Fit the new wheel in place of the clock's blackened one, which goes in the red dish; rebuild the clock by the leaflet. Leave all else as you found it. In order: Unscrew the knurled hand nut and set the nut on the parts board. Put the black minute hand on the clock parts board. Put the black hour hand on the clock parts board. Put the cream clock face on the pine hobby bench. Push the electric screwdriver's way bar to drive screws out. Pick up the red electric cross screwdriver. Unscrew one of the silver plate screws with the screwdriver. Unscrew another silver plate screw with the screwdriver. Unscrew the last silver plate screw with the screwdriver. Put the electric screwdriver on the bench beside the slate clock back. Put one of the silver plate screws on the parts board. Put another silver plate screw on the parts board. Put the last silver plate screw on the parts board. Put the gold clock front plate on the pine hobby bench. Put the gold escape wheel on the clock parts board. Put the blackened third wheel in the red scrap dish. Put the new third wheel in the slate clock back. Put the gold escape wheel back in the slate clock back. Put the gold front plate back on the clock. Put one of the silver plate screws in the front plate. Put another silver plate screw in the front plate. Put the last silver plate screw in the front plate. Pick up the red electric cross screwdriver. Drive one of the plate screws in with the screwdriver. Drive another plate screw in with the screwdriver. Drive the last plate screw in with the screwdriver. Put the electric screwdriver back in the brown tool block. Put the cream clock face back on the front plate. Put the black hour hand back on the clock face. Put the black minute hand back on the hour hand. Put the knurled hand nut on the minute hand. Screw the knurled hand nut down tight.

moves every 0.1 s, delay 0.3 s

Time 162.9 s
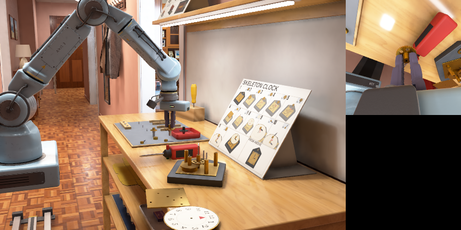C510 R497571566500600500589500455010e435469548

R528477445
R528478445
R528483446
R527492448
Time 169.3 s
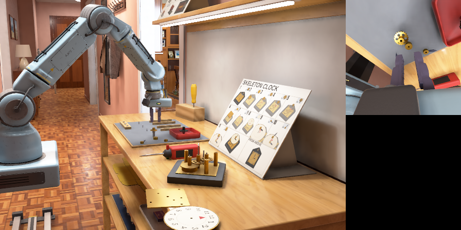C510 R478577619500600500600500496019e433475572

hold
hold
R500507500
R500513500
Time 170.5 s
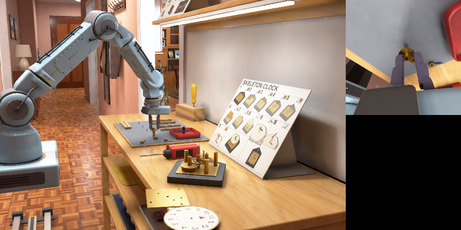C510 R477586622500600500600500497019e436480577

R500500500500500500481
hold
R501500500
hold
hold
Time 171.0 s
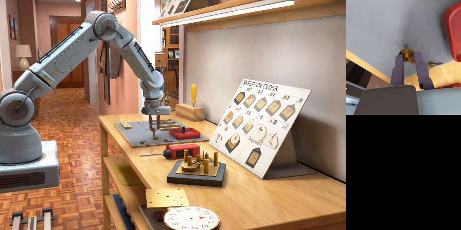C510 R477586622500600500600500497017e436480577

hold
hold
hold
R500491500
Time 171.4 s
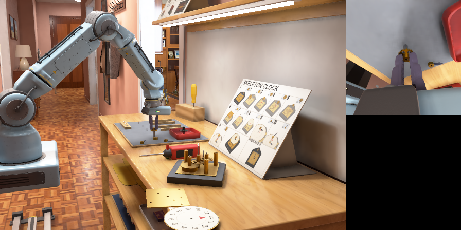C510 R477586622500600500600500497010e436480577

R500481499
R502474494
R506475486
R513481470
R519489455
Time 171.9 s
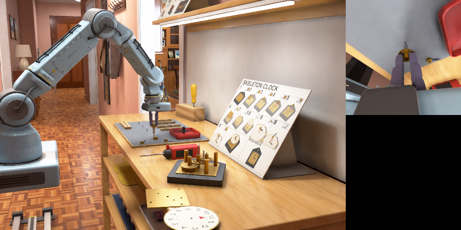C510 R477581621500600500600500497010e435478576

R524494446
R525495442
R524495443
R525495443
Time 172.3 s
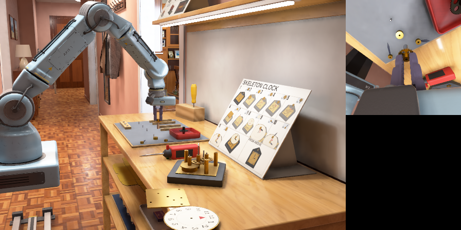C510 R484574606500600500600500497010e434473567

R526494441
R525494442
R525495442
R525495442
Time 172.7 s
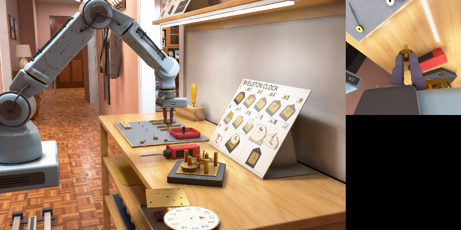C510 R495571581500600500600500497010e437471552

R525495442
R525495442
R525495443
R525495443
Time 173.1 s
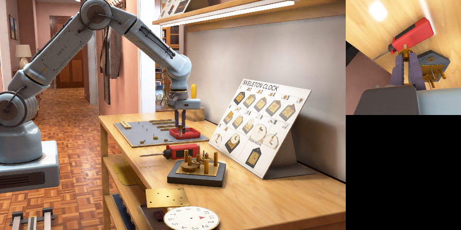C510 R506569556500600500600500497010e440473539

R523495445
R520497453
R514503467
R508508482
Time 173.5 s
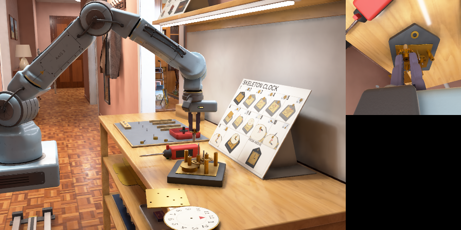C510 R517567532500600500600500497010e444477527

R503507493
R501502498
hold
hold
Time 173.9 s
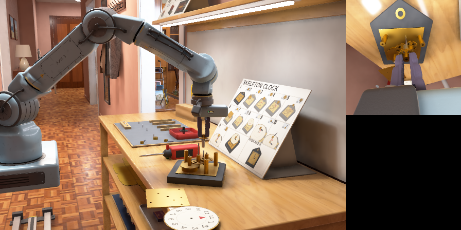C510 R522568519500600500600500497010e448483520

R500502500
R500504500
hold
hold
R500500500
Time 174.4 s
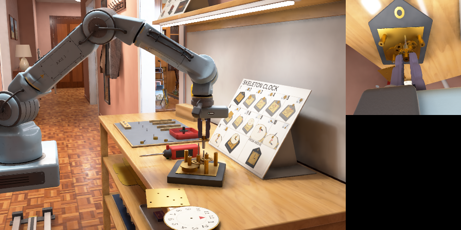C510 R522569519500600500600500497010e448484519

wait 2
R500503500
R500505500
R500504500
hold
